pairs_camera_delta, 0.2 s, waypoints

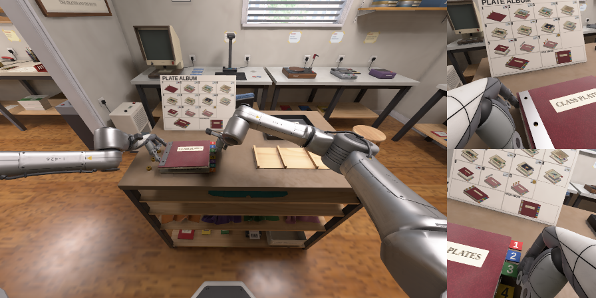R -33 12 718, -36 70 62, 14 -61 78, 0, tips 22 48 87, 20 43 130, 7 47 80, -11 44 72. L -278 18 700, 49 62 61, 7 67 -74, 63, tips 9 5 134, 14 -101 136, 7 -47 74, -11 -44 66. Base. Head 0 42. Camera 515, 0 -74 -67

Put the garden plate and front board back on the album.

R: position x=-2 y=+1 z=-1 rotation rx=+0.2 ry=+0.1 rz=-0.2 thumb thumb_x=+0 thumb_y=+0 thumb_z=+1 index index_x=+1 index_y=-5 index_z=-3 middle middle_x=+0 middle_y=+0 middle_z=+0 ring ring_x=+0 ring_y=+0 ring_z=+0 | L: position x=+6 y=+1 z=+1 rotation rx=+0.2 ry=+0.3 rz=-0.3 grip=-15 thumb thumb_x=+0 thumb_y=-4 thumb_z=+0 index index_x=+2 index_y=+1 index_z=+0 middle middle_x=+0 middle_y=+0 middle_z=+0 ring ring_x=+0 ring_y=+0 ring_z=+1 | base forward=-1 left=+1 turn_left=+0.0 | head pan=+0.2 tilt=+0.1
